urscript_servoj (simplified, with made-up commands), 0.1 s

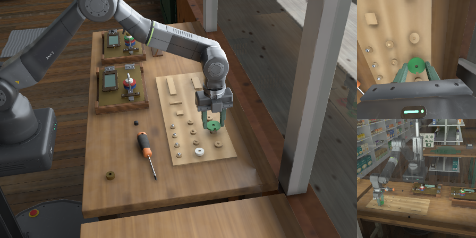R joints 5 61 52 0 67 -95, 715 -127 36, 0 0 -100, 100 -1 0, 46. Torso joints 503. Base. Camera 480 -1080 815, 10 79 -61, 99 -16 -4
servoj([0.0949, 1.0639, 0.9152, 0.0050, 1.1609, -1.6613])
rq_move(147)
set_torso([0.503])
set_base([0.000, 0.000, 0.0000])

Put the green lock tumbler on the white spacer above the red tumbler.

servoj([0.0827, 1.0049, 0.9427, 0.0049, 1.1930, -1.6490])
rq_move(159)
